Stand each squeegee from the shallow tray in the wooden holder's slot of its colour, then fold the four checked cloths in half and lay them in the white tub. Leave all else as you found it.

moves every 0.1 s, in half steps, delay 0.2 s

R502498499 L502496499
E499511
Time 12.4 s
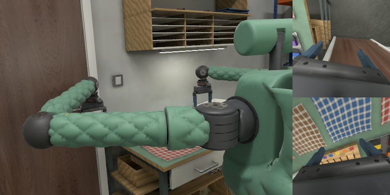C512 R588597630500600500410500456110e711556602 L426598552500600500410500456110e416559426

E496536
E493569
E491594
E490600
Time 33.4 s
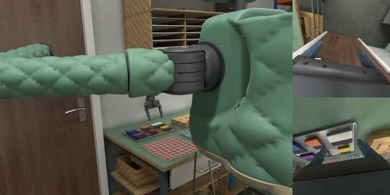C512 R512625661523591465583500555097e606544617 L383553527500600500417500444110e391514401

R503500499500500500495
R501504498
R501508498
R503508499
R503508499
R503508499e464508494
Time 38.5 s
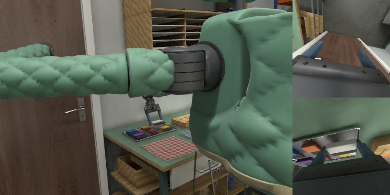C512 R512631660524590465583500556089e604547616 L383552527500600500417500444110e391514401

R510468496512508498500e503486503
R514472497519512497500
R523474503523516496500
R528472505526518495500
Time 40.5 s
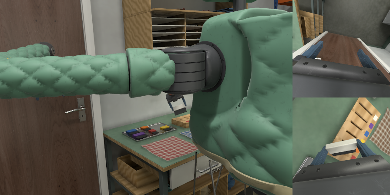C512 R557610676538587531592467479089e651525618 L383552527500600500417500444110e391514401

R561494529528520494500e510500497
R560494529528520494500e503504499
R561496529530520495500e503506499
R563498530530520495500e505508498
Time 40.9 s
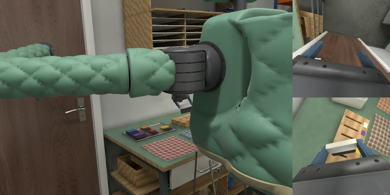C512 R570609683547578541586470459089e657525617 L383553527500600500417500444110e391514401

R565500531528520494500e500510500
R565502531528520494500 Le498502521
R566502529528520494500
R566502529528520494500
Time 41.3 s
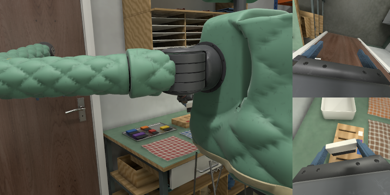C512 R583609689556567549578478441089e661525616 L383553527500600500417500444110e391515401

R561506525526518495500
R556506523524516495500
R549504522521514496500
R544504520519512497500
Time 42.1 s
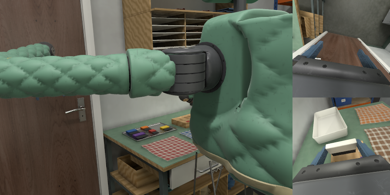C512 R604612699571546553561496421089e665530614 L383552527500600500417500444110e391514401

R515500506505504498500e479504504
R510498502
hold
R502500496502500501500
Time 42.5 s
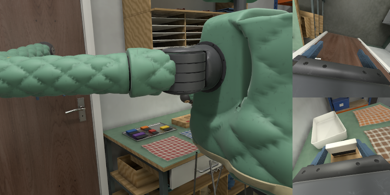C512 R608613701574542552558500418089e665531614 L383552527500600500417500444110e391514401

R501498498
hold
hold
R501498498
R499502497
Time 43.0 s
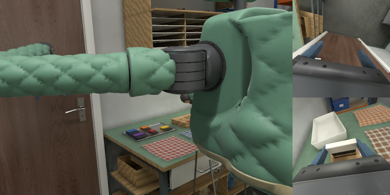C512 R609613701574542552558501418089e665531614 L383552527500600500417500444110e391513401

R496504498498500499500
R496504498
R499502497
R501502498
R503504499
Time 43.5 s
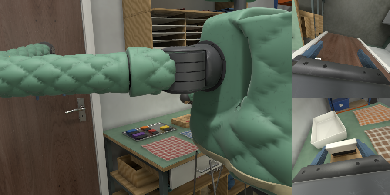C512 R608614701574542552557500418089e664531615 L383552527500600500417500444110e391513401

R501504498
R501504498
R501502498
R503502499
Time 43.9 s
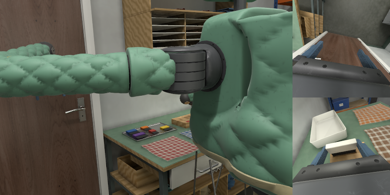C512 R608615701574542552557500418089e664532615 L383552527500600500417500444110e391513401

R503502499
R503504499
R501498498
hold
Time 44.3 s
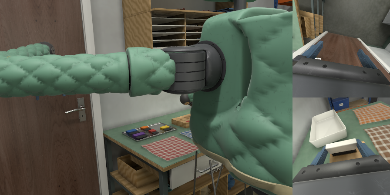C512 R608616701574542552558500418089e664532615 L383552527500600500417500444110e391513401

R503492499
hold
hold
hold
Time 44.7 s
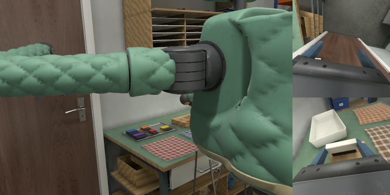C512 R608617701574542552558499418089e664532615 L383553528500600500417500444110e391513401

hold
hold
R501500498
hold
R503500499
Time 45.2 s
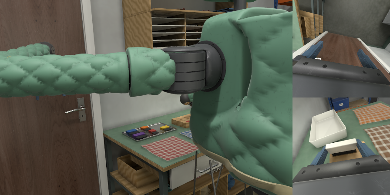C512 R608616701574542552558500418089e664532615 L383552527500600500417500444110e391513401

R503500499
R503502499
R501502498
R501504498
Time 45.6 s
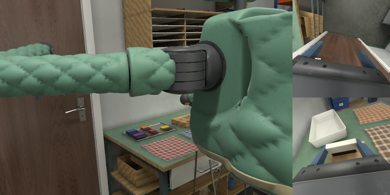C512 R608617701574542552558500418089e664533615 L383552527500600500417500444110e391513401

R501506498
R503508499
R503508499
R503506499
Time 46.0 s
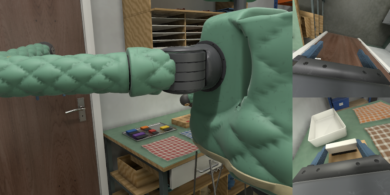C512 R608619701574542552557499418089e663533615 L383552527500600500417500444110e391513401

R501506498
R501506498
R501506498
hold
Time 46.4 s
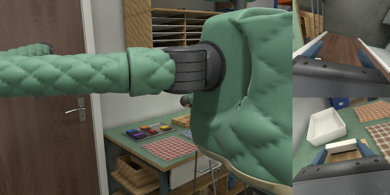C512 R608621701574542552557499418089e662535615 L383552527500600500417500444110e391513401

R501502498
hold
R501502498
R503502499
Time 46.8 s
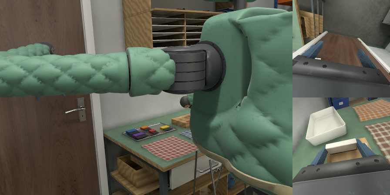C512 R608622701574542552557500418089e662535615 L383552527500600500417500444110e391513401

R503504499
R503498499
hold
hold
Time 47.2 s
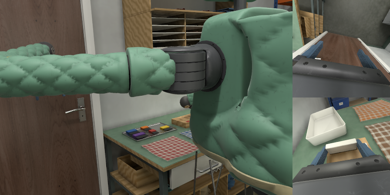C512 R608622701574542552557500418089e662536615 L383552527500600500417500444110e391513401

hold
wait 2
R503498499500500500520
hold
hold
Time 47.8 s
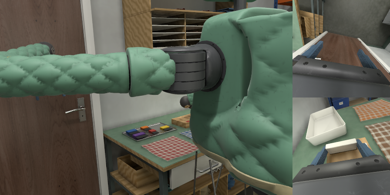C512 R608622701574542552558500418089e662535615 L383552527500600500417500444110e391513401

hold
hold
hold
hold
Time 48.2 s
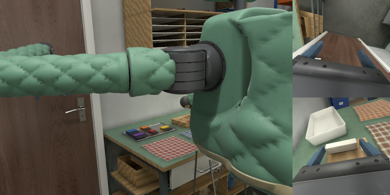C512 R608622701574542552558500418109e662536615 L383552527500600500417500444110e391513401

hold
hold
hold
R499498497
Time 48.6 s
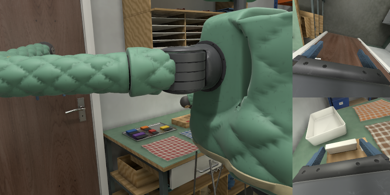C512 R608622701574542552558500418109e662535615 L383552527500600500417500444110e391513401

hold
hold
R503496499
hold
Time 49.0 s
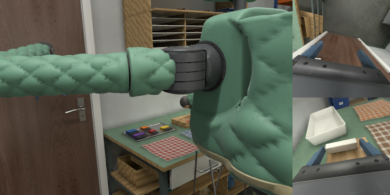C512 R608622701574542552558500418109e662536615 L383552527500600500417500444110e391513401

hold
hold
hold
R499496497
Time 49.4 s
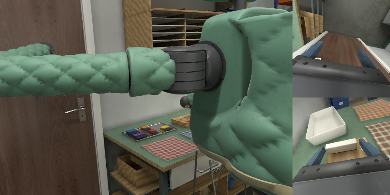C512 R608622701574542552558500418109e662536615 L383552527500600500417500444110e391513401

R497492497
R494488493
R491482490
R487476488
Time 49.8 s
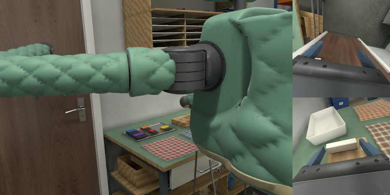C512 R607622701574542552558500418109e662535615 L383552527500600500417500444110e391513401

R484472487
R479472483
R474474479
R467480476493496501500
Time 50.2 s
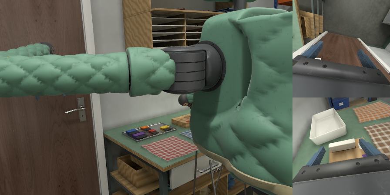C512 R604617699574542552558500418109e662534615 L383552527500600500417500444110e391513401

R463486474486490503500
R456488469481486505500
R452490465476484505500e480488507
R446492463474482505500
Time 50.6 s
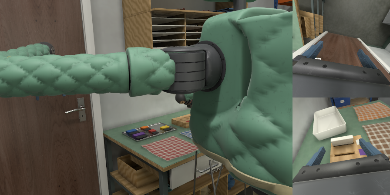C512 R597614694571547553561495421109e661532615 L383553527500600500417500444110e391513401

R440492461472480504500
R439492460472480506500
R439494458472480506478
R440496456474482507500
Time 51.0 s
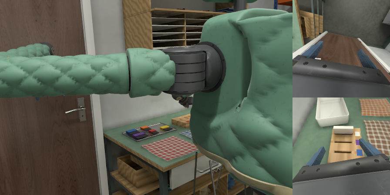C512 R584612686562559552572483432109e660529616 L383552527500600500417500444110e391514401

R436496455472480506500
R437496457472480506500e462498508
R436496455472480506500e462496508
R436496455472482506500e458500509
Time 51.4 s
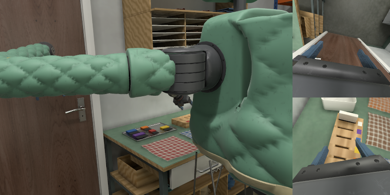C512 R573612678554570548580475446087e657529617 L383553527500600500417500444110e391514401

R435498452472480506500
R435496454472480506500
R436500455472480506500
R435500454472480506500
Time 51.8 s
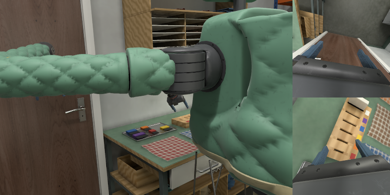C512 R559611669545580539588469464087e652527618 L383553527500600500417500444110e391513401

R439500454472482506500
R435498452472482506500e446510506
R437500453474482507500e448508505
R437500453474482507500
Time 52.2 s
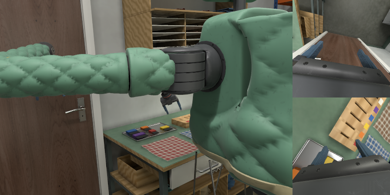C512 R544612659537589528593467484087e645529619 L383553527500600500417500444110e391513401

R439504454474482505500
R437506453476482505500
R437510453476482505500
R438512451476484505500e434524499
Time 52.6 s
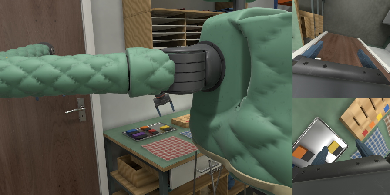C512 R531613649531594514595469502087e636531620 L383553527500600500417500444110e391513401

R438514451474484505500e430522497
R436514450476482505500
R434516449476482505500
R438518451476484505500
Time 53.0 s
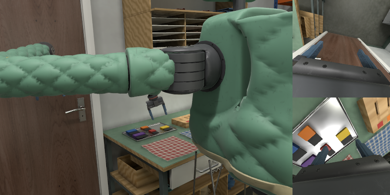C512 R515616638526597499594475521087e626534620 L383553527500600500417500444110e391513401

R440520452474484505500
R441520454476484505500e428532486
R443520455478484506500
R449516460481486505500
